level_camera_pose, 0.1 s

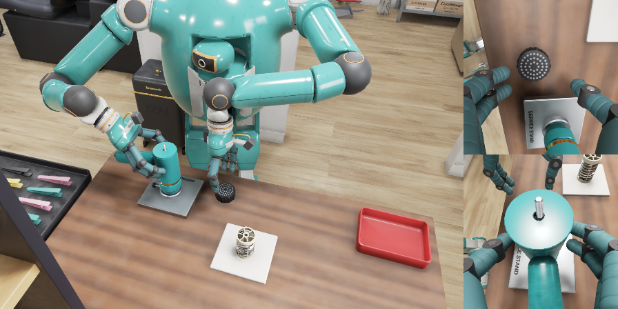R -166 635 650, 75 65 -15, -20 0 -98, 64, tips 0 -42 145, 12 39 147, -12 39 147. L -19 684 644, 2 99 -11, -34 -10 -93, 70, tips 0 44 145, 12 -43 147, -12 -42 147. Base. Camera 763, 1 69 73, 100 -1 0
R458659413575565485480500402064t500500500i500500500m500500500 L495671411502599489466490407070t500500500i500500500m500500500 B500500500

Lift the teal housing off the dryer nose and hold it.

R458659413575565484480500402055t500505500i500495500m500495500 L494666410500597475437481425072t500501500i500498500m500499500
